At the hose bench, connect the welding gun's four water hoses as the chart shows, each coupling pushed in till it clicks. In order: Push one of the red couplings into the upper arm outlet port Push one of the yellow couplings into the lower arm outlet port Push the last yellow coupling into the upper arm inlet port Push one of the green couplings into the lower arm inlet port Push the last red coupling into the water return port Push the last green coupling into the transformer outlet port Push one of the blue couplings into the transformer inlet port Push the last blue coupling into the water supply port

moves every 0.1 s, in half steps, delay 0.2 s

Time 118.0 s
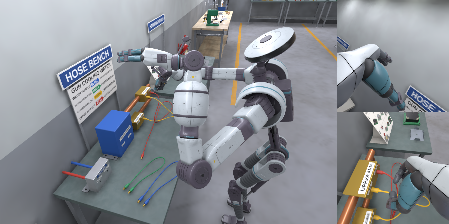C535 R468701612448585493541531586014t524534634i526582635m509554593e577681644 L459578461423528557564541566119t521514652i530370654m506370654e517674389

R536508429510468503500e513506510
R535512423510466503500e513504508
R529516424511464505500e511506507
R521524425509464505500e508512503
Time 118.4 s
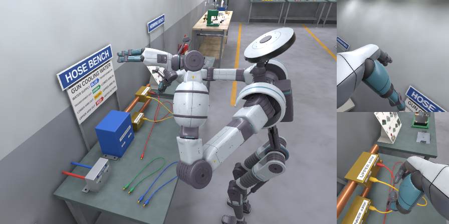C535 R474702599448585489522526594014t524534634i526582635m509554593e579682646 L459578461423528557564541566119t521514652i530370654m506370654e517674389

R512534428509464505500e506516501
R500538432507464507500e506514499
R492544434507464509500
R485550439507464509500
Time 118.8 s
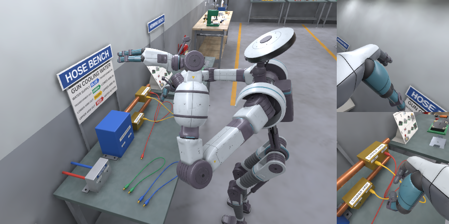C535 R478708583449584482495519598014t524534634i526582635m509554593e580685646 L460578461423528557564541566119t521514652i530370654m506370654e517674389

R479556442507464509500
R477558442505464509500e505522495
R477558440503464512500e506520497
R475554443503464512500
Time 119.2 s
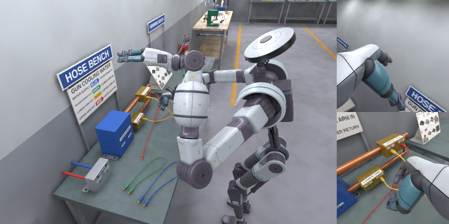C535 R474719569450582473469512594014t524534634i526582635m509554593e581690644 L460578461423528557564541566119t521514652i530370654m506370654e517674389

R475554445503464512500
R478552448501466512500
R480548454501468512500e507520495
R481540462501474510500e506512497
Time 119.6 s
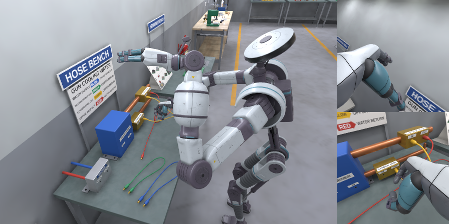C535 R469730556452580463445505583014t524534634i526582635m509554593e581695642 L459578461423528557564541566119t521514652i530370654m506370654e517674389

R484530470499480508500e503512496
R492520483498488504500
hold
hold
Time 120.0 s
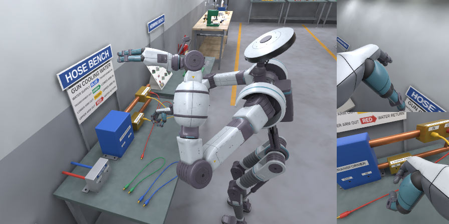C535 R466738548455577456431501572014t524534634i526582635m509554593e582697641 L459578461423528557564541566119t521514652i530370654m506370654e517674389

hold
hold
B500502501
B500506503
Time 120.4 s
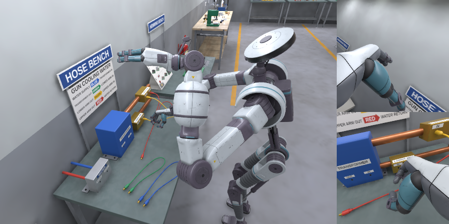C535 R466738548455577455430501572014t524534634i526582635m509554593e582697641 L460578461423528557564541566119t521514652i530370654m506370654e517674389

B500512505
B501517507
B501521509
R498502496 B501524511
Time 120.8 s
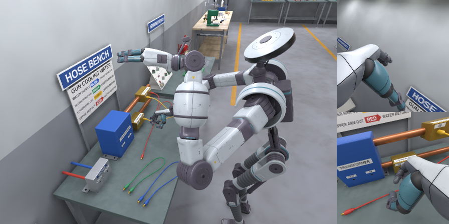C535 R463738542455577454429501571014t524534634i526582635m509554593e578697637 L458577455422528556563541566119t521514652i530370654m506370654e517674383

B501527513
R500500500 B501531514
B501534515
B500536516
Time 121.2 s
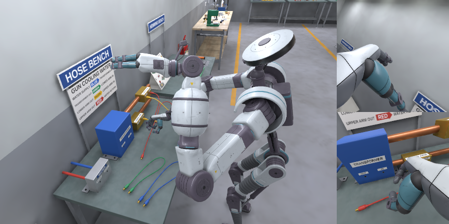C535 R457738528457577453427501568014t524534634i526582635m509554593e568697624 L455578441420528554561541568119t521514652i530370654m506370654e516674369

B500537517
B501538517
B501538517
B501538518
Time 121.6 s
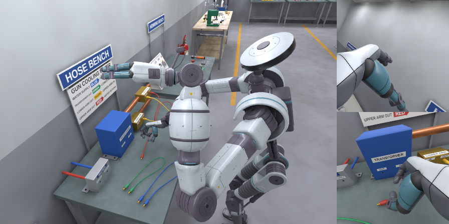C535 R449738505459577451424501565014t524534634i526582635m509554593e555697607 L451578418418528550557541571119t521514652i530370654m506370654e515674349

B501537517
B501536516
B501534515
B501531515
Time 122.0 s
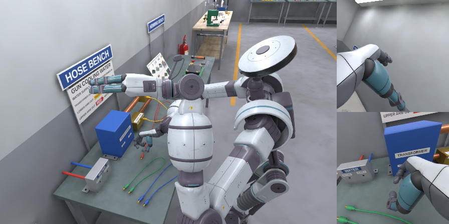C535 R442738481462577449421501561014t524534634i526582635m509554593e542697588 L448578394416528545554541574119t521514652i530370654m506370654e516674329

B501528513
B501525511
B500521509
B500517508
